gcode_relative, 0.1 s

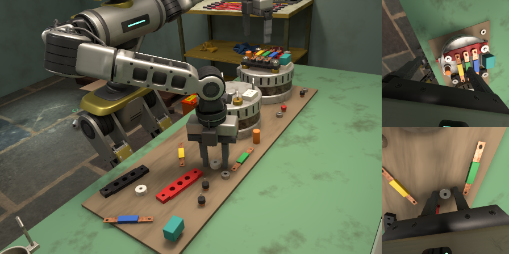R 524 -196 863, 0 0 -100, 92 40 0, 38. L 390 270 1032, 0 0 -100, 88 -48 0, 110. Base. Camera 890 -689 1338, -56 64 -52, 79 61 -10

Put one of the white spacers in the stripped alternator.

T1 G91 G1 X0.0 Y0.0 Z0.0 A0.0 B0.0 C0.0 S14.1
